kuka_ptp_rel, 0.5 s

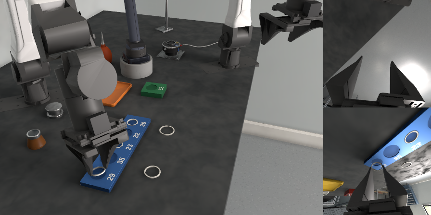R joints 15 11 114 33 90 0, 407 -204 32, 37 11 -92, -27 96 0, 28. L joints 2 -4 100 86 89 -3, 259 295 161, -3 -1 -100, 7 100 -1, 75. Camera 832 -240 436, -78 30 -55, 36 93 0

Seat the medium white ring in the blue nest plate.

R: PTP_REL {A1 -0.02, A2 -0.11, A3 1.13, A4 -1.15, A5 -0.14, A6 0.10}
R: GRIP(17.8)
